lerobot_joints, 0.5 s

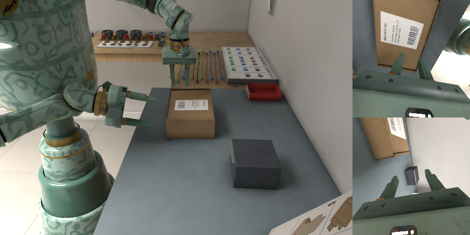R joints -16 26 -43 127 -45 -50 -11, 353 -109 131, 95 18 -25, 25 6 97, 70. L joints 72 28 -86 101 105 -106 19, 424 97 139, 0 0 -100, -100 -5 0, 37. Torso joints 438. Base. Camera 506 -801 518, -9 86 -50, 100 10 -2
{"right_j1.pos": -16.4, "right_j2.pos": 26.4, "right_j3.pos": -42.7, "right_j4.pos": 126.6, "right_j5.pos": -45.1, "right_j6.pos": -49.6, "right_j7.pos": -11.2, "right_grip.pos": 64, "left_j1.pos": 72.3, "left_j2.pos": 28.1, "left_j3.pos": -86.0, "left_j4.pos": 100.7, "left_j5.pos": 104.5, "left_j6.pos": -106.1, "left_j7.pos": 19.0, "left_grip.pos": 34, "t1.pos": 438.2, "forward.pos": 0.0, "left.pos": 0.0, "turn_left.pos": 0.0}

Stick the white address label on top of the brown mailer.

{"right_j1.pos": -16.5, "right_j2.pos": 26.4, "right_j3.pos": -42.6, "right_j4.pos": 126.5, "right_j5.pos": -45.2, "right_j6.pos": -49.6, "right_j7.pos": -11.1, "right_grip.pos": 64, "left_j1.pos": 76.5, "left_j2.pos": 45.4, "left_j3.pos": -83.1, "left_j4.pos": 109.3, "left_j5.pos": 112.2, "left_j6.pos": -108.7, "left_j7.pos": 11.2, "left_grip.pos": 61, "t1.pos": 438.3, "forward.pos": -0.1, "left.pos": 0.2, "turn_left.pos": 0.0}
